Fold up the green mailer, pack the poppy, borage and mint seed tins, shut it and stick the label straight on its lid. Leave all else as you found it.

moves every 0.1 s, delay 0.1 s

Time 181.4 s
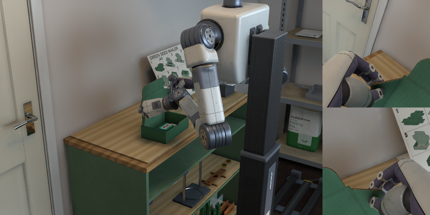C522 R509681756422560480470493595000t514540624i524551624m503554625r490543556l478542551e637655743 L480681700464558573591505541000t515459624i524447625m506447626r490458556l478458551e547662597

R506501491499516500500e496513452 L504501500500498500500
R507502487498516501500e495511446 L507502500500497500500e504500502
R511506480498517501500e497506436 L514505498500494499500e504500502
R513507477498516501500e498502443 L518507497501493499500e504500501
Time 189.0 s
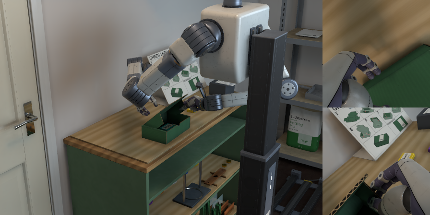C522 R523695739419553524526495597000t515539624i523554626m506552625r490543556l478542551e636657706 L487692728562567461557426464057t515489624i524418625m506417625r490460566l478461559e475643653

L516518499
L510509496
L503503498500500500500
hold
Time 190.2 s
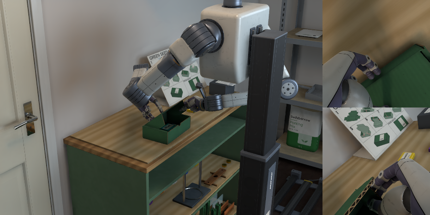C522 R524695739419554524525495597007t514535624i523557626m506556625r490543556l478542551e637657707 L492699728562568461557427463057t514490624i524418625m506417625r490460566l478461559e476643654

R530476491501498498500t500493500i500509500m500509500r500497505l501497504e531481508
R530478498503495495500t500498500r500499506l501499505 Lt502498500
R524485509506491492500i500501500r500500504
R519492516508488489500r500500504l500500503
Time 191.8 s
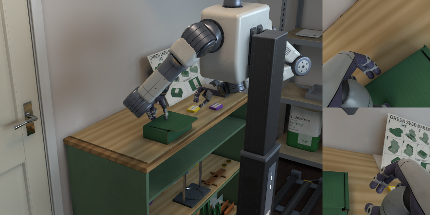C522 R544688737453588509450465579026t515526624i523568626m506567625r490540566l478539560e657639740 L496702726523596486580473447055t516487624i524418625m506417625r490460566l478461559e477649641

R494504480508487488500 Lt500502501
R489507468508488489500e484520488 Lt500502500
R483510457507489490500e478528475
R478511449506489490500e473531465
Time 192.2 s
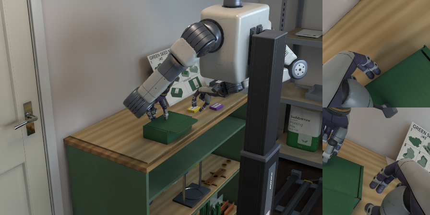C522 R541691726465593513432466565026t515526624i523568626m506567625r490540566l478539560e651646736 L496702726522596486580474447056t515488625i524418625m506417625r490460566l478461559e477649641

R475511446506490491500e470530459 L501501499t500502500
R474510446506490491500e468527458 Lt500502500
R480508459504493494500e475518469 Lt500502500
R490504479502496497500 Lt500502500
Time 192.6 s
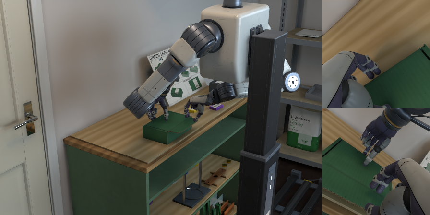C522 R531695705475595516421470553026t515526624i523568626m506567625r490540566l478539560e640657720 L496703726522596486580474447057t515489624i524418625m506417625r490460566l478461559e477649641

hold
hold
hold
Lt500501500
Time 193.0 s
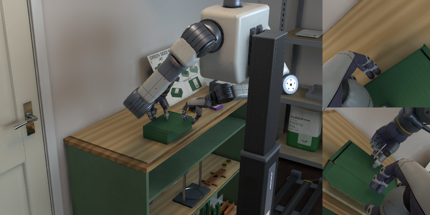C522 R531695704475595517420470552026t515526624i523568626m506567625r490540566l478539560e639657719 L497703726522596486580474447058t515490624i524418625m506417625r490460566l478461559e477649641

Rt500501500i501498500m500499500
R502506498t500505500i501494500m500495500
R505516496i500494500
R505521496t500505500i500494500m500495500 L502500499499500498500t499500500
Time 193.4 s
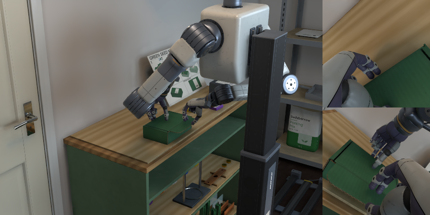C522 R532698703475595517420470552018t515530624i524563626m506563625r490540566l478539560e639657719 L496703726522596486581474447058t515490624i524418625m506417625r490460566l478461559e477649640

R503520497t500505500i500495500m500495500 L504499498496500494500e497497503
R500516500501501501500t500502500i500499500m500498500 L503498498493500491500t500499500
R499514501502501503500t501508497i499495498m500495498r500500499l501500499 L499497501492500488500
R497513502504500506500t501516494i498492497m500492496r500500497l501500497 L496497502491500487500i499500501
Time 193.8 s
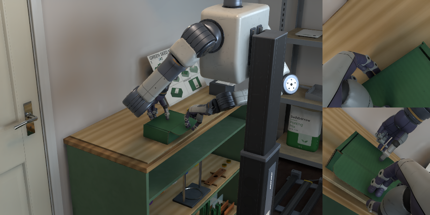C522 R532704703473595518421467552009t515535624i524558625m506559625r490540566l479539560e639657719 L498702725533592479577461449058t515490624i524417625m507417625r490460566l478461559e476648643

R497512503505500507500t502519493i498491497m500491496 L495497503491500486500
R496510504505500507500t501515495i499495499r500500497l501500497 L495497504491500487500
R495509505505500507500t501508498i500499500m500498500r500500497l501500497 L495497504492500487500
R495508506504500506500t501499501i501503502m500502502 L496498504493500489500
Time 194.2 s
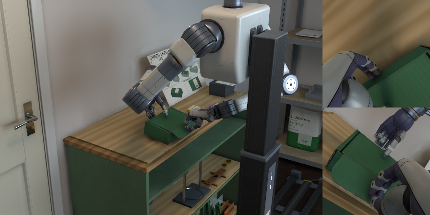C522 R531707703463590524425456549000t515544621i522551623m506552622r490540562l479539556e638658721 L497700726549581468568441455058t515490624i523417626m507417625r490460566l478461559e476646648

R495507505504500506500t500491503i502509503m500506503r500500504l500500502 L496499503494500490500
R495507505504500505500i502510503l500499503 L497500502495500493500
R494506505504500505500i502511503 L498500501498500497500
R501503500503501504500m500503501l500500502 L500500500i501501499
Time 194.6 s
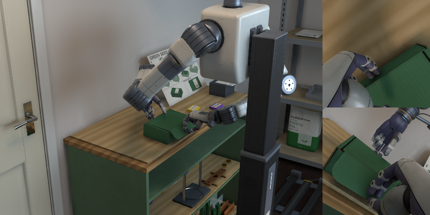C522 R529709705458586528428449546004t515536624i523554624m506556624r490540565l479539558e637658722 L496699726557574463561432460059t515490624i523416626m507416625r490460566l478461559e476645650

R512499492502501503500i502510503
R522490486501501503500m500502501 Lm500503500
R527479482502500503500i501506502l500500501 Li500502500
R523479485502500503500i500501501m500499500
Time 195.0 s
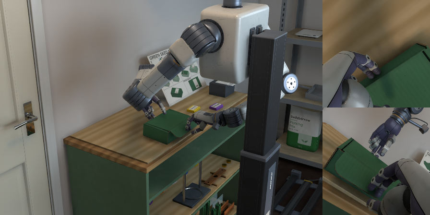C522 R535706701454583531431444546011t515535624i525564627m506559625r490540566l479539559e640657721 L496699727557574463561432459058t515490624i524417625m507416626r490460566l478461559e476645651

R512488492i499497499m500499500
Ri499494498 Li499500500m499502499
Rt500501500i499494498
hold
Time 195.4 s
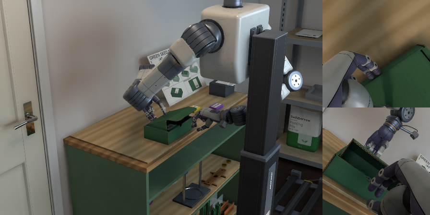C522 R539702698452582532432442545009t515535624i524560626m506558625r490540566l479539560e644654721 L496699726557574463561432459057t515490624i523417625m506418625r490460566l478461559e476645650

R499495501 Lm500499500
R496476503
R492462506500499500500
R488470509
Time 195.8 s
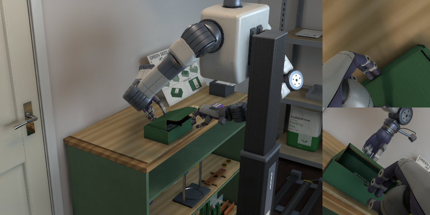C522 R538696699452582532432442545007t515536624i524558625m506558625r490540566l479539560e644654720 L496699726557574463561432459057t515489624i523417625m506418625r490460566l478461559e476645650

R487489509
R487503508
R490509507
R490511507 Li501500500
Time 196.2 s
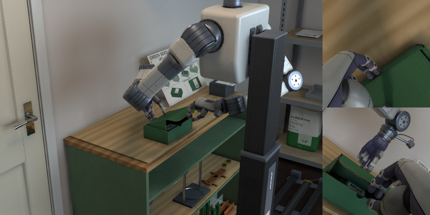C522 R533692702452582532431442544005t515536624i524558625m506554624r490540566l479539560e643654721 L496699726557574464562433459058t515489624i523417625m506416625r490460566l478461559e476645651

R490511507m501505502
R489513507m501507503 Lm501502501
R489514507i500502501m501508503
R488514508m501509504 Li500503501
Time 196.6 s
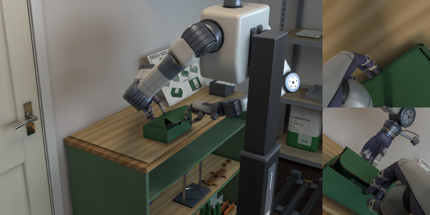C522 R530697705452582532431442544004t515536624i523557625m506553623r490540566l479539560e640656722 L495699727556574464562433459059t515489624i524415625m506415625r490460566l478461559e476645651

R488512508i500503501m501510504 Lm500504500
R488507508m501510504
R489502507i501500500m501510504 Li500503500
R490499507i500499500m501509503 Lm500503500
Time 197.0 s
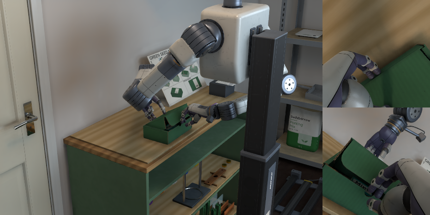C522 R526700707452582532431442544007t515536624i524559626m507557625r490540566l479539560e637658722 L496699727556574464562433459059t515490624i524417626m506417626r490460566l478461559e476645651

R491498506m500509503
Rm500508502e495502504
Lt500498500
Li500502499
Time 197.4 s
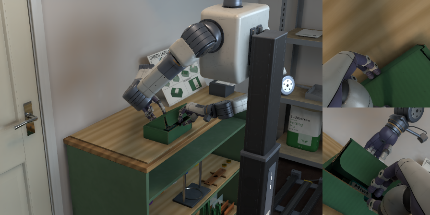C522 R524700708452582532431442544008t515536624i523558626m506559626r490540566l479539560e636659723 L495699727557574464562433459058t515490624i524417626m507417626r490460566l478461559e476645651

Lm500503499
Rm500506502
R497500503 L503501499501500502500
R494499505 L504502498502500504500t500497500i499502500
R494499506 L504503497504500506500
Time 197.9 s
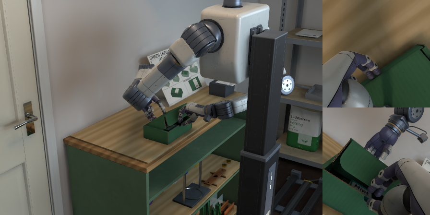C522 R523700709452582532431442544008t515536624i523558626m506559626r490540566l479539560e635659723 L496699727556575464563434459057t514490624i524418625m507418625r490460566l478461559e476645650

L505504497505500508500
L505504496506500509500
Rm501507502 L506505496506500509500i500500501
R500498501m501508502 L506506496505500509500i501499500m499500500
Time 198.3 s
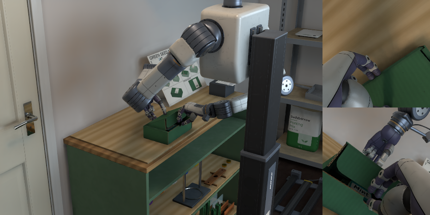C522 R523700710452582531431442544007t515536624i523558626m506557625r490540566l479539560e635659724 L496699726549582469568442455056t514490624i523419625m507419625r490460566l478461559e476646648

R501498500 L506507496505500509500t501497501e500503491
R503498498m501511503 L506508496506500509500t502498501i500499500e500503490
R504499497m501512504 L506508495506500510500i500499500m500499500
R507498496m501513504 L506509495506500511500
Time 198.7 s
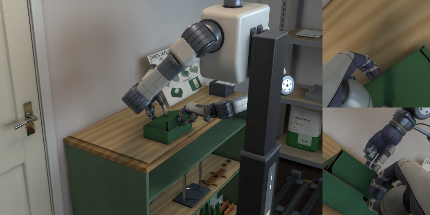C522 R524700708452582531431442544006t515536624i523558626m506555624r490540566l479539560e636659723 L497700726538589476575455451056t514489625i524417625m506418625r490460566l478461559e476647644

R511496494m500512504 L506509496507500512500
R520489494m500505501 L506507497508500513500
R531479498m499495499 L506506496509500514500m501500501
R528479502m500492498 L505505497508500512500t502500500
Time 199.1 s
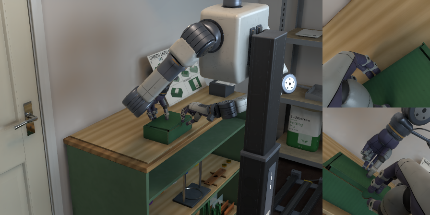C522 R530696706452582532431442544012t515536624i523558626m507567628r490540566l479539560e642655724 L498702725523596485581473448056t515488625i524417625m506417625r490460566l478461559e477649640

R516488502m500492498 L504504498505500508500
L503505498503500504500t502501500
Lt502502500
Lt503502500
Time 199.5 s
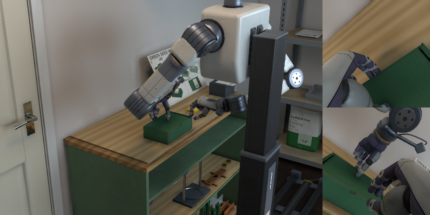C522 R536692707452582532431442544008t515536624i523558626m507559626r490540566l479539560e646652726 L498702725514599492583484446056t514487624i524417625m507416626r490460566l478461559e478650639

Lt503503500
hold
R503500505t500493500i500507500m500507500 L500503499499501500500m499500499
R513498522502500503500t500489500i500510500m500510500 L494491499497502496500
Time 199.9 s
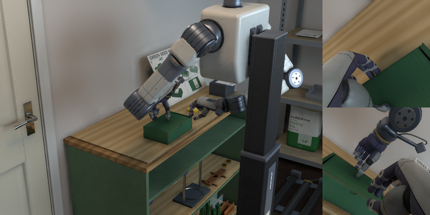C522 R536692707452582532431442544008t515536624i523558626m507558626r490540566l479539560e646652726 L498702725514599492583484446056t515488624i524417625m507417626r490460566l478461559e478650639

R523497540503500505500 L486479496495505493500t502503500m499501499
R529496551504500506500 L480477485497511495500t499501500e476480481
R530495552505501507500 L479485472501516499500t498499500e474479463
R529495550505501507500 L480492463503519501500e478479451
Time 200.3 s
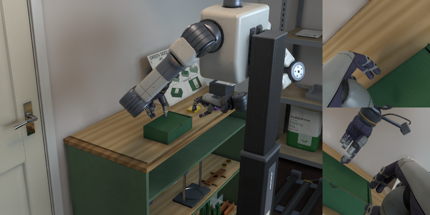C522 R543691720447578534435437542027t515525624i523568626m507568626r490540566l479539560e651645739 L494696722520597486577476441059t517491624i524417625m506417625r490460566l478461559e472645636

R529495549505501506500 L479492460503519501500e482477448
R529495550505501506500 L479493460503520501500e485473447
R529496551504501506500 L480493463503519501500e488471448
R529496552504501507500 L480493463503519501500e491468449
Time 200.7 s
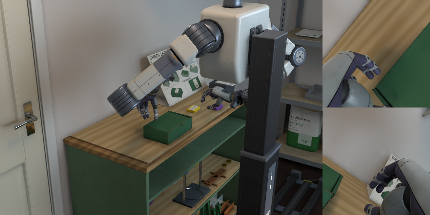C522 R555688741441570539441429538028t515525624i523568626m507568626r490540566l479539560e656632757 L485693707514598485559480422057t515489624i524417625m506417625r490460566l478461559e465636616

R529497550505501506500 L480493463503519501500
R529497550505501506500 L479493461503520501500
R529496550505501506500 L479493461503519501500
R529496550505501506500 L479493462503519500500
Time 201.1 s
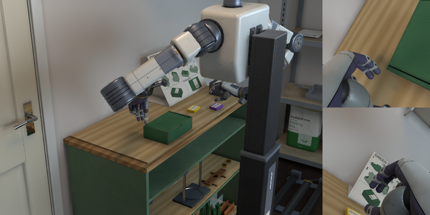C522 R566687762435562543448422534028t515525624i523568626m507568626r490540566l479539560e655618770 L477690692509599486535484408057t515489624i524417625m506417625r490460566l478461559e462623596

R530497551505501506500 L479494462503519500500
R530497551504502506500 L479494462503520501500
R529497552504502507500 L480494461503520501500
R529497551505502507500 L479493461503519501500
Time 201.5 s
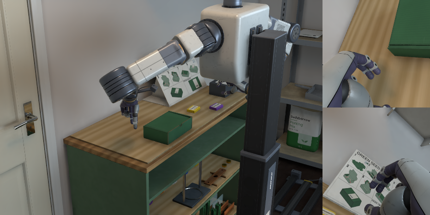C522 R579684785429552548457415529028t515525624i523568626m507568626r490540566l479539560e652607779 L467687674504599489506489401057t515489624i524417625m506417625r490460566l478461559e466605577

R527497545504501506500 L479493462502519501500
R517498528503501503500 L480493462502520501500
R507500512 L482494465503518501500
L488496479502511501500
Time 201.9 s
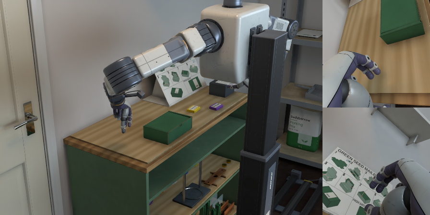C522 R588682800426545550463411525028t515525624i523568626m507568626r490540566l479539560e651605781 L460685661500600492483492402057t515489624i524417625m506417625r490460566l478461559e470598570

L495499492501505500500
L500500500
hold
hold
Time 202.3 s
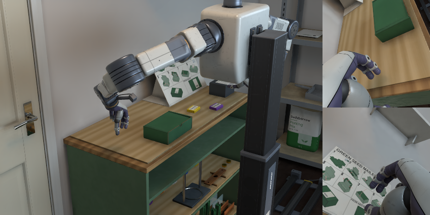C522 R588682801426545551463411525028t515525624i523568626m507568626r490540566l479539560e651606781 L457683655499600494473494404057t515489624i524417625m506417625r490460566l478461559e472596568

hold
R500500499
hold
hold
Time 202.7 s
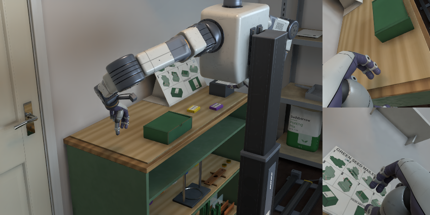C522 R588683800427545551463411525028t515525624i523568626m507568626r490540566l479539560e651606781 L457683655499600494473494404057t515489624i524417625m506417625r490460566l478461559e472596568

hold
B500499500
R500500499 B500491500
B500478500
B500462500
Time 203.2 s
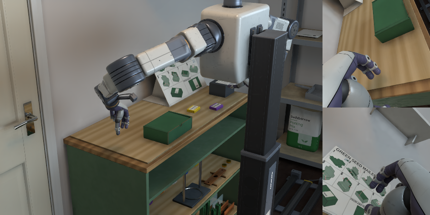C522 R588682801427545551463411525028t515525624i523568626m507568626r490540566l479539560e652606781 L458684656499600495473495404057t515489624i524417625m506417625r490460566l478461559e473596569

R503503505 B500450500
B500441500
B500437500
B499439500
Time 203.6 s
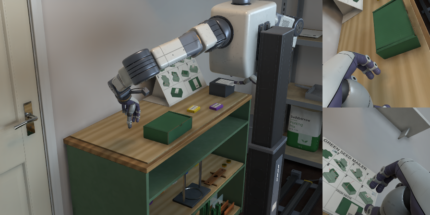C522 R601683820427545551463411525028t515525624i523568626m507568626r490540566l479539560e662606797 L470683675499600494473494404057t515489624i524417625m506417625r490460566l478461559e483596584

B499445500
B500455500
B500467500
B500482500
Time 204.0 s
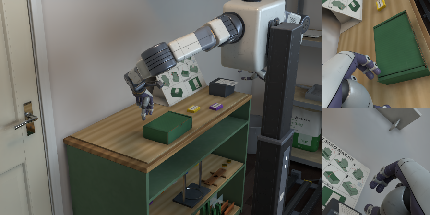C522 R614683839426545551463411525028t515525624i523568626m507568626r490540566l479539560e678606819 L484683694499600494473494404057t515489624i524417625m506417625r490460566l478461559e498596606

hold
hold
hold
hold
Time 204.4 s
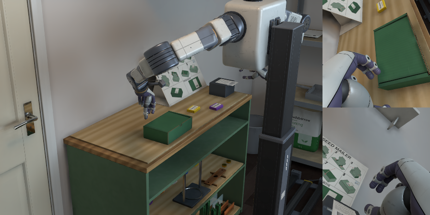C522 R615683840427545551463411525028t515525624i523568626m507568626r490540566l479539560e678606820 L484683695499600494473494404057t515489624i524417625m506417625r490460566l478461559e499596607

hold
hold
R501520503499499500500 B500500500
R499536504
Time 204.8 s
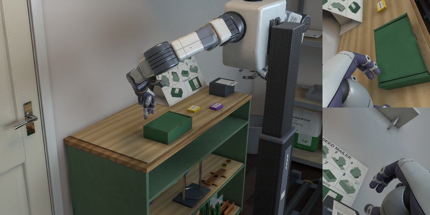C522 R615683840426545551463411525028t515525624i523568626m507568626r490540566l479539560e678606820 L484683695499600494473494404057t515489624i524417625m506417625r490460566l478461559e499596607

R495541506499499499500
R491534509
R487524512
R485513512
